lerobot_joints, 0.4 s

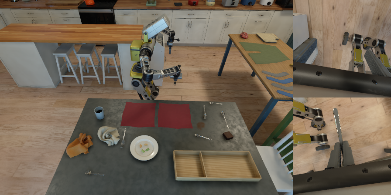R joints 100 78 -108 119 -67 64 -57, 357 -234 184, 0 50 -86, 100 0 0, 7. L joints 121 87 -115 140 96 -93 53, 272 300 214, 0 0 -100, 0 -100 0, 110. Torso joints 403. Base. Camera 306 -1628 1210, -12 72 -68, 99 16 -1
{"right_j1.pos": 100.2, "right_j2.pos": 78.5, "right_j3.pos": -107.9, "right_j4.pos": 119.4, "right_j5.pos": -66.9, "right_j6.pos": 63.6, "right_j7.pos": -56.9, "right_grip.pos": 6, "left_j1.pos": 121.2, "left_j2.pos": 86.9, "left_j3.pos": -115.0, "left_j4.pos": 140.3, "left_j5.pos": 95.8, "left_j6.pos": -92.7, "left_j7.pos": 53.1, "left_grip.pos": 100, "t1.pos": 403.0, "forward.pos": 0.0, "left.pos": 0.0, "turn_left.pos": 0.0}

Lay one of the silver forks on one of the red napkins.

{"right_j1.pos": 100.2, "right_j2.pos": 78.5, "right_j3.pos": -107.9, "right_j4.pos": 119.3, "right_j5.pos": -66.9, "right_j6.pos": 63.7, "right_j7.pos": -57.0, "right_grip.pos": 4, "left_j1.pos": 121.1, "left_j2.pos": 86.6, "left_j3.pos": -115.0, "left_j4.pos": 140.2, "left_j5.pos": 95.8, "left_j6.pos": -92.5, "left_j7.pos": 53.3, "left_grip.pos": 100, "t1.pos": 403.0, "forward.pos": 31.3, "left.pos": -1.8, "turn_left.pos": -9.0}
